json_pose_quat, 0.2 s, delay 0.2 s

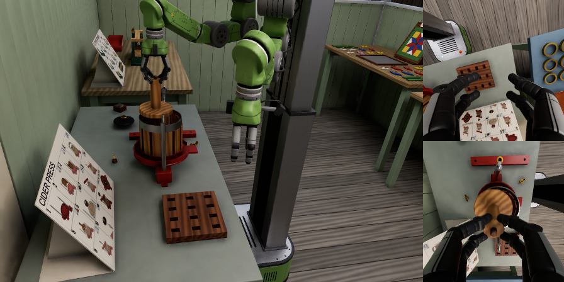R 450 20 368, 1 0 -100, -100 0 -1, 7, tips 21 -9 144, 18 14 145, -18 19 146, -18 -18 147. L 259 533 343, 1 0 -100, 28 96 0, 50, tips 18 33 147, 18 -33 147, -18 -33 147, -18 33 146. Base. Camera 500 1221 765, -20 -85 -48, -98 20 6
{"right": {"position": [0.450, 0.020, 0.368], "rotation": [0.001, -0.708, 0.707, -0.003], "gripper": 0.007, "thumb": [0.021, -0.009, 0.144], "index": [0.018, 0.014, 0.145], "middle": [-0.018, 0.019, 0.146], "ring": [-0.018, -0.018, 0.147]}, "left": {"position": [0.259, 0.533, 0.343], "rotation": [0.003, 0.142, 0.990, 0.001], "gripper": 0.050, "thumb": [0.018, 0.033, 0.147], "index": [0.018, -0.033, 0.147], "middle": [-0.018, -0.033, 0.147], "ring": [-0.018, 0.033, 0.146]}, "base": [0.000, 0.000, 0.000]}

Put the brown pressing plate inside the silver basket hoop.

{"right": {"position": [0.438, 0.031, 0.352], "rotation": [0.000, -0.708, 0.707, 0.001], "gripper": 0.000, "thumb": [0.018, 0.003, 0.138], "index": [0.018, -0.007, 0.135], "middle": [-0.018, -0.006, 0.135], "ring": [-0.018, 0.009, 0.135]}, "left": {"middle": [-0.018, -0.033, 0.146]}}
